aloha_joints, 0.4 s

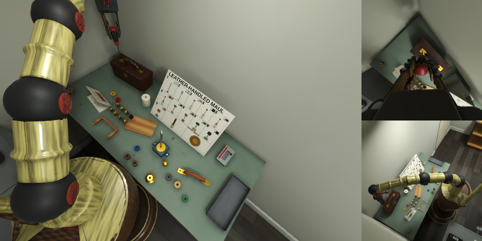R joints -13 51 13 35 0 81 -12, 826 186 306, 0 0 -100, 43 -90 0, 31. Torso joints 241. Base. Camera 54 -276 886, 50 0 -87, 20 -97 12
[-0.228, 0.894, 0.221, 0.609, 0.004, 1.411, -0.218, 0.23, 0.241, 0.000, 0.000, 0.000]

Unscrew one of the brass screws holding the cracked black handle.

[-0.225, 0.923, 0.195, 0.593, 0.011, 1.428, 0.706, 0.16, 0.241, 0.000, 0.000, 0.000]
